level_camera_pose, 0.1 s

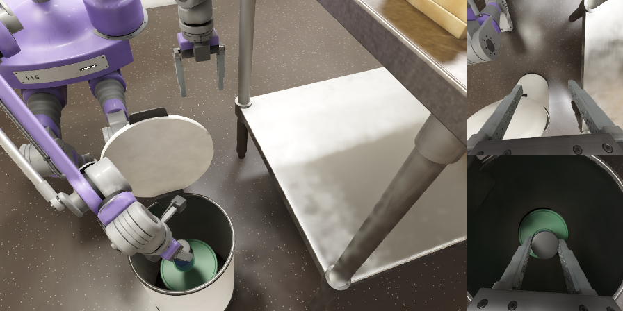R -121 754 314, 20 95 24, 76 0 -65, 44. L -72 521 621, 0 100 -4, 96 1 29, 80. Camera 1062, 1 78 62, 100 -1 0
R470689328520595524576500435044 L482630405500600496596501529080

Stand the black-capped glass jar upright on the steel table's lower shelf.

R470676328520595524576500435031 L482629405500600494596502528080
